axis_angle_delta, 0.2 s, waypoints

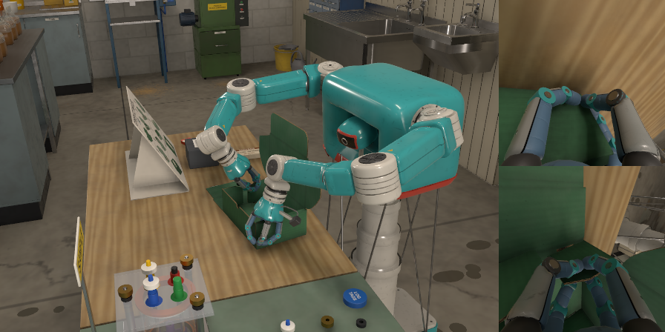R 416 -82 60, -58 6 -81, -59 65 47, 0, tips 0 -6 120, 9 0 123, 0 6 122, -7 0 122. L 502 157 24, 36 3 -93, 34 93 16, 8, tips 0 6 118, 11 0 117, 0 -15 118, -13 0 120. Base. Camera 911 1197 777, -32 -85 -43, -93 37 -3

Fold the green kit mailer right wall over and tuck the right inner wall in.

right position: 0.2 0.2 0.0; rotation: 0.86 -0.17 -0.48 0.9; thumb: -0.1 2.6 -2.4; index: -4.0 0.0 -4.1; middle: -0.1 -3.9 -4.6; ring: 3.8 0.0 -4.3
left position: -0.4 -0.5 -1.2; rotation: -0.36 0.87 -0.32 0.8; gripper: 0.5; thumb: 0.0 -0.1 0.0; index: -0.1 0.0 0.0; middle: 0.0 0.1 0.0; ring: 0.1 0.0 0.0
base: 0.0 0.0 0.0
